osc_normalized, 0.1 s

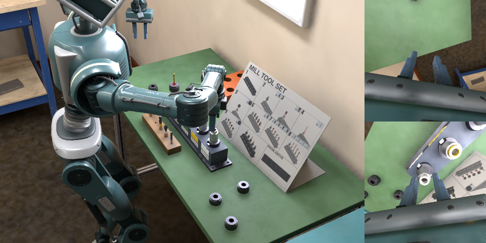R 420 -171 975, -1 0 -100, 32 95 0, 31. L 258 448 1027, -1 0 -100, -95 30 1, 34. Base. Camera 35 -1441 2014, 17 77 -61, 98 -21 0

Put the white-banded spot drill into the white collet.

[-0.109, 0.083, 0.017, 0.003, 0.000, -0.048, 0.44, 0.000, 0.000, 0.000, 0.000, 0.000, 0.000, 0.39, 0.000, 0.000, 0.000]
